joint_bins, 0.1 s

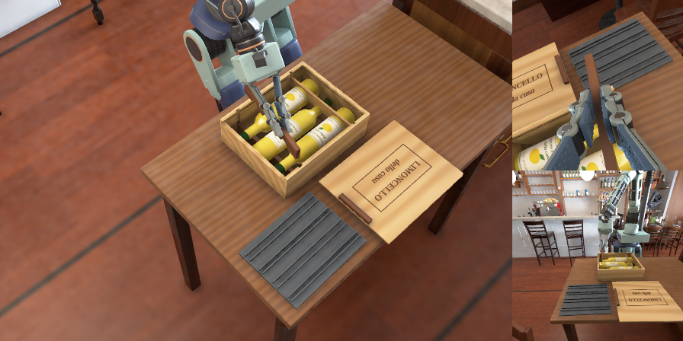R joints 24 16 -30 133 -79 -34 -128, 433 -309 209, 69 -16 -71, -22 -97 0, 10. Torso joints 368. Base. Camera 972 -900 1287, -39 37 -85, 68 73 1

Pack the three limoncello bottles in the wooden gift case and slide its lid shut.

134 138 128 128 130 115 112 0 128 128 128 128
